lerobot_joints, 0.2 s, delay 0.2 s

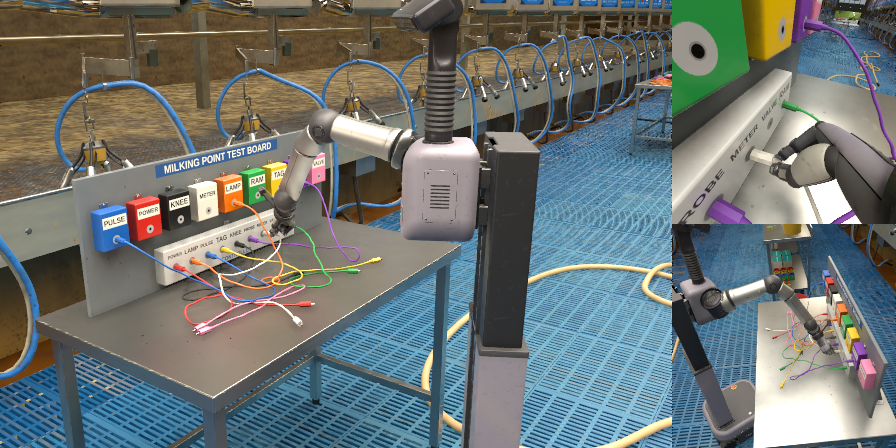R joints 109 18 -21 79 98 20 14, 521 -494 877, 61 -18 -77, -50 -84 -20, 0, tips 11 34 104, 13 47 106, 5 38 53, -8 35 47. Torso joints 822. Base. Camera 119 1473 1530, 10 -95 -30, -99 -10 0
{"j1.pos": 108.9, "j2.pos": 18.1, "j3.pos": -20.5, "j4.pos": 78.9, "j5.pos": 97.6, "j6.pos": 19.7, "j7.pos": 14.3, "grip.pos": 0, "thumb_x.pos": 10.6, "thumb_y.pos": 33.8, "thumb_z.pos": 103.9, "index_x.pos": 13.3, "index_y.pos": 46.6, "index_z.pos": 106.4, "middle_x.pos": 5.4, "middle_y.pos": 37.6, "middle_z.pos": 53.1, "ring_x.pos": -8.1, "ring_y.pos": 35.5, "ring_z.pos": 47.2, "t1.pos": 821.7, "forward.pos": 0.0, "left.pos": 0.0, "turn_left.pos": 0.0}

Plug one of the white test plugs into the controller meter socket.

{"j1.pos": 108.2, "j2.pos": 15.9, "j3.pos": -23.3, "j4.pos": 80.3, "j5.pos": 93.2, "j6.pos": 16.4, "j7.pos": 21.6, "grip.pos": 0, "thumb_x.pos": 14.7, "thumb_y.pos": 52.3, "thumb_z.pos": 96.0, "index_x.pos": 17.4, "index_y.pos": 23.4, "index_z.pos": 95.9, "middle_x.pos": 5.4, "middle_y.pos": 37.5, "middle_z.pos": 53.3, "ring_x.pos": -8.1, "ring_y.pos": 35.5, "ring_z.pos": 47.1, "t1.pos": 821.8, "forward.pos": 0.5, "left.pos": -0.2, "turn_left.pos": 0.1}
